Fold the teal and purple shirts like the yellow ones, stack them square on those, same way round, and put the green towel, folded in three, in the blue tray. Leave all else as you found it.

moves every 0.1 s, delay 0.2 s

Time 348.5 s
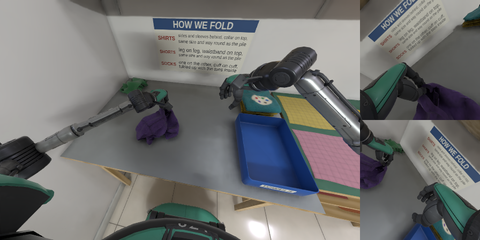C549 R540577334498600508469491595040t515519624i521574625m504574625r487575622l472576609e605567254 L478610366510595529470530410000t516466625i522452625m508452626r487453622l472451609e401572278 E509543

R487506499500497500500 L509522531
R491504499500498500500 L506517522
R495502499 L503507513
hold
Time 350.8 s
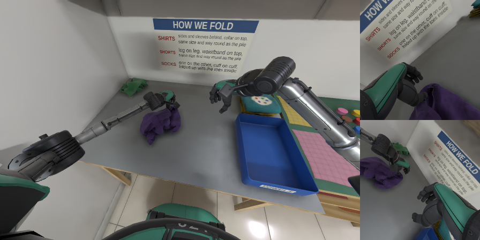C549 R534581334497600508464491593040t515519624i521574625m504574625r487575622l472576609e603569256 L483622381510595529470531410035t515478624i521428625m504429625r487429622l472427609e413575284 E509543

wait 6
L500494499499499500500
L500484499498497501500
L500472498496494501500
L500464495494491501500
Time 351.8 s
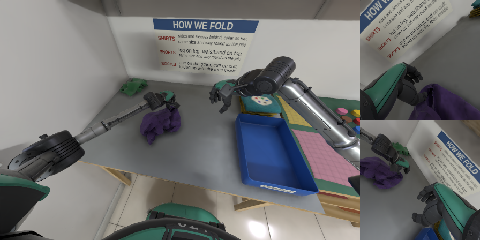C549 R534581334497600508464491593040t515519624i521574625m504574625r487575622l472576609e603569255 L483621381510595529471530409034t515478624i521429625m504429625r487428622l473426609e413574284 E509543

L498462492493488501500
L496464489494485501500
L493470485494484501500e501492507
L491474483495483501500e500492505
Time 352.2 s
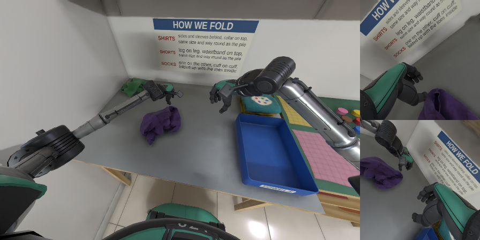C549 R534581334497600508464491593040t515519624i521574625m504574625r487575622l472576609e603569256 L482607379505597522483523404034t515478624i521429625m504428625r487428622l473426609e413571287 E509543

R499499500 L489481481495483501500
L489487481495483500500
L489494479495484500500
L488498479495484499500
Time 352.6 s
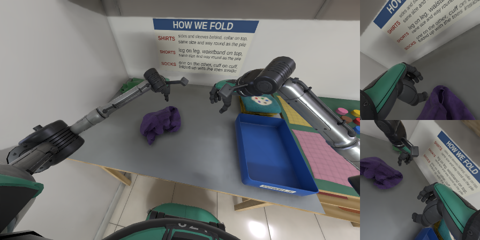C549 R534581334497600508464491593040t515519624i521574625m504574625r487575622l472576609e603569256 L479598372500599516506516402034t515478624i521429625m504428625r487428622l473426609e413570288 E509543

L486500478495483499500
L485501476495483499500
L485500475496483499500
L484500475496483499500
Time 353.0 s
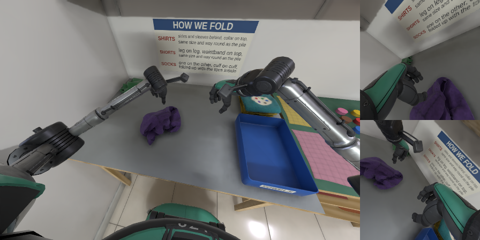C549 R534581334497600508464491593040t515519624i521574625m504574625r487575622l472576609e603569256 L473597363498600510528510405034t515478624i521429625m504428625r487428622l473426609e413571287 E509543

L485501477496485499500
L488501482496488500500e496501498
L492501489497492500500
L497500495
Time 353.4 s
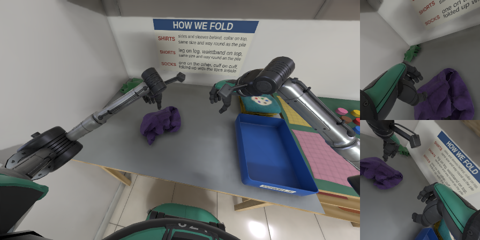C549 R534581334497600508464491593040t515519624i521574625m504574625r487575622l472576609e603569256 L468597353499600505548505412034t515478624i521429625m504428625r487428622l473426609e411573285 E509543

hold
hold
hold
L500504499t500503500i500497500m500498500r500498500l500498500
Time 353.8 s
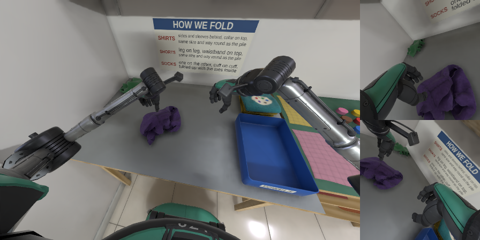C549 R534581334497600508464491593040t515519624i521574625m504574625r487575622l472576609e603569256 L466597351498600503552503415034t515478624i521429625m504428625r487428622l473426609e411573285 E509543

L501509498499500499500t500507500i500493500m500493500r500493500l500493500
L501516497
L502520497498500499500
L501523497
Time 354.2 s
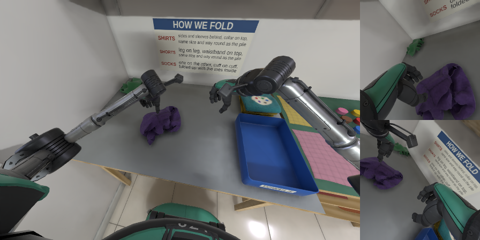C549 R534581334497600508464491593040t515519624i521574625m504574625r487575622l472576609e603569256 L467600350499600502552502415045t515483625i521423626m504423625r487423622l473420610e411574284 E509543

L501523498499500499500
L501523498
L501523499
L501519499
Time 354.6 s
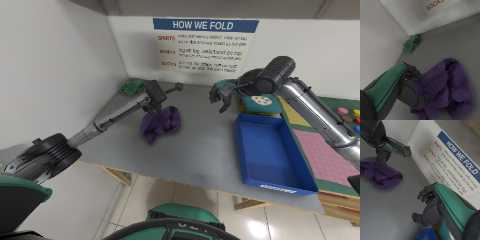C549 R534581334497600508464491593040t515519624i521574625m504574625r487575622l472576609e603569256 L467610349500600500552500415048t515484624i521422626m504422625r487421622l473419609e411577281 E509543

L500513500
L500507500
hold
hold
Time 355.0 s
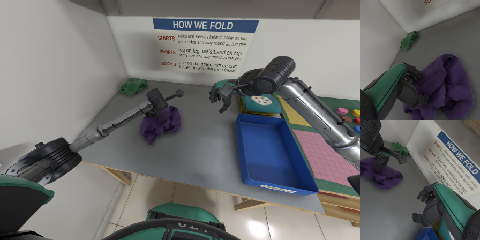C549 R534581334497600508464491593040t515519624i521574625m504574625r487575622l472576609e603569256 L467615349500600500552500415048t515484624i521422626m504422625r487421622l473419609e411578280 E509543

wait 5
Lt500494500i500505500m500505500r500505500l500504500
hold
Lt500494500i500505500m500505500r500505500l500504500
Lt500495500i500506500m500505500r500506500l500504500
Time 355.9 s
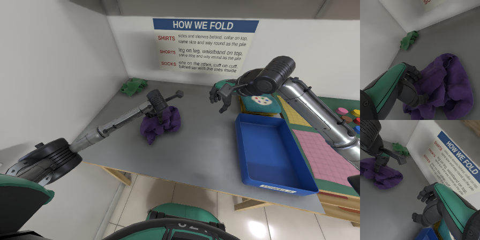C549 R534581334497600508464491593040t515519624i521574625m504574625r487575622l472576609e603569256 L467616349500600500552500415040t515481625i521425626m504425625r487425622l473422609e411578279 E509543

Lt500496500m500505500r500506500l500504500
Lt500496500i500506500m500505500r500506500l500504500
Lt500495500i500506500m500505500r500506500l500504500
Lt500495500i500506500m500505500r500506500l500504500
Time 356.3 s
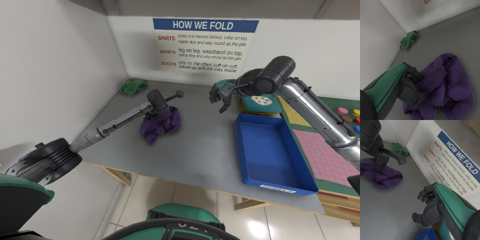C549 R534581334497600508464491593040t515519624i521574625m504574625r487575622l472576609e603569256 L467616349500600500552500415030t515476625i521431626m504431625r487431622l473427609e411578279 E509543

Lt500495500i500506500m500505500r500506500l500505500
Lt500495500i500506500m500505500r500506500l500505500
Lt500495500i500506500m500505500r500506500l500505500
Lt500494500i500507500m500505500r500506499l500505500
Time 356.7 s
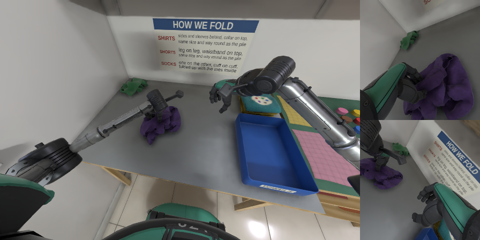C549 R534581334497600508464491593040t515519624i521574625m504574625r487575622l472576609e603569256 L467616349500600500552500415018t515471625i521438626m504436625r487438622l473432609e411578279 E509543

Lt500494500i500507500m500505500r500506499l500505500
Lt500494499i500507499m500506499r500506500l500505500
Lt500493500i500508499m500506500r500505500l500506500
Lt500493499i500508498m500505500r500505500l500506500
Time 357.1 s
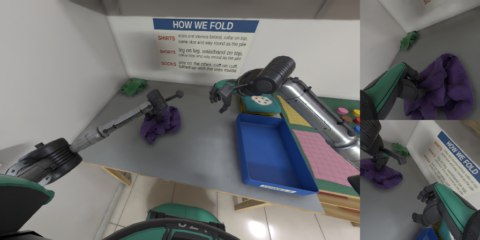C549 R534581334497600508464491593040t515519624i521574625m504574625r487575622l472576609e603569256 L467616349500600500552500415008t515466625i521445626m504442626r487445622l473438609e411578279 E509543

Lt500492499m500505500r500506500l500506500
Lt500496498i500505498m500506499l500506500
Li499503499m500507499l500506500
Lt500493498m500504499l500505500
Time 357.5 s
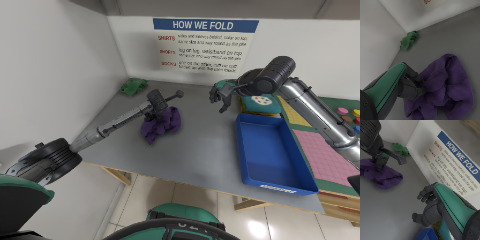C549 R534581334497600508464491593040t515519624i521574625m504574625r487575622l472576609e603569256 L467616349500600500552500415004t515466626i522448626m504447626r487451622l473446610e411578279 E509543

Lt501480495i499508497m500503498
Lt503469489i498515494m501506496
Lt504461482i498520491m501509494
hold
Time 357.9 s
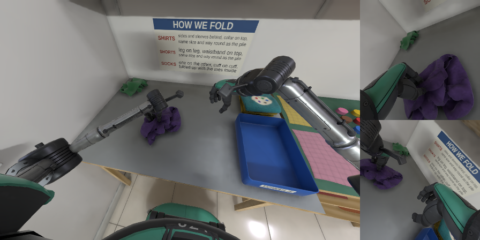C549 R534581334497600508464491593040t515519624i521574625m504574625r487575622l472576609e603569256 L467616349500600500552500415002t515464626i521447626m504448626r487453622l473451610e411578279 E509543

Lt505463482i500522490
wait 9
R498503502500502500500 L498490501500502500500
R495505504500506500500 L496481502501504501500e493490503
R491509507500510500500 L493472505502506501500e489486504
R489510509500512500500 L491470507503509501500
